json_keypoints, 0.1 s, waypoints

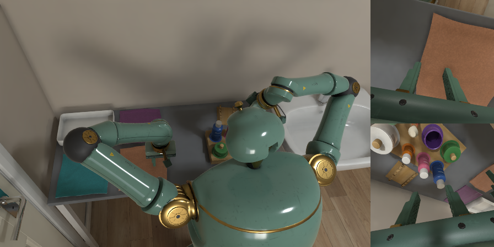R 408 -99 221, 32 26 -91, -64 77 0, 48. L 390 225 36, 0 0 -100, 16 99 0, 42. Base. Camera -149 337 996, 58 -21 -79, -27 -96 6
{"right": {"points": [370.1, -130.6, 330.6, 430.3, -125.2, 221.4, 386.5, -72.8, 221.2]}, "left": {"points": [390.4, 225.7, 155.6, 395.4, 256.1, 35.5, 385.6, 194.8, 35.7]}, "base": [0.0, 0.0, 0.000]}

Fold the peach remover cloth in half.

{"right": {"points": [370.4, -131.2, 329.8, 431.1, -125.0, 221.0, 387.0, -72.9, 220.8]}, "left": {"points": [390.9, 225.8, 150.1, 395.9, 256.1, 30.0, 386.1, 194.9, 30.2]}, "base": [0.1, -0.5, 0.000]}
